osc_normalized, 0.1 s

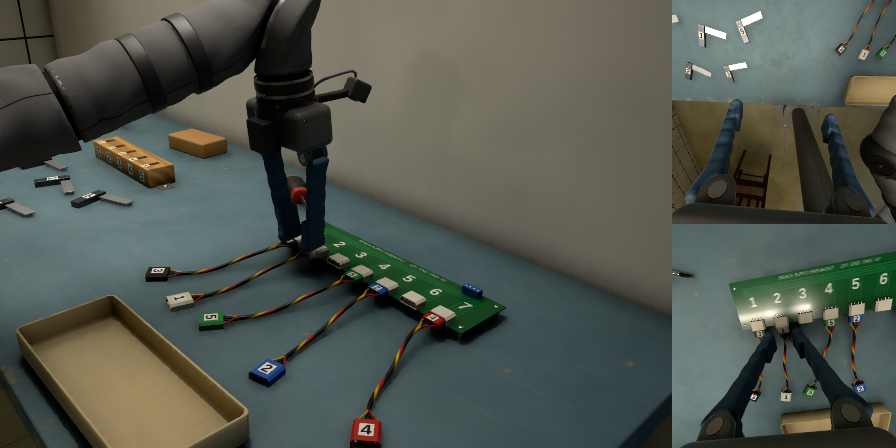R 662 -277 49, 9 -3 -100, -27 -96 0, 25. L 490 46 253, 0 0 -100, -38 -92 0, 124. Camera 121 -682 359, 77 50 -40, 55 -84 0

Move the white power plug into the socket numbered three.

[0.004, -0.003, -0.025, -0.009, -0.034, 0.000, 0.59, 0.000, 0.000, 0.000, 0.000, 0.000, 0.000, -1.00]
